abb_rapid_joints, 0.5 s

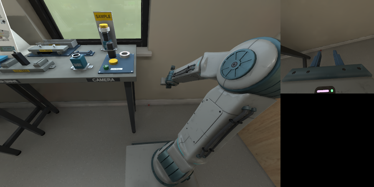R joints 61 15 56 128 -82 12 -103, 559 -102 560, 64 -13 -76, -19 -98 0, 40. Torso joints 40. Base. Camera 4 145 1052, 69 -5 -73, -7 -100 0
MoveAbsJ [61.5,15.0,55.6,127.9,-82.2,12.4,-103.1], vmax, fine, tool0;
g_MoveTo 39.6;
Set_torso [40.5];
Set_base [0.0,0.0,0.0];

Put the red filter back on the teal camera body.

MoveAbsJ [62.6,14.8,56.9,127.7,-79.6,12.7,-105.6], vmax, fine, tool0;
Set_torso [23.2];
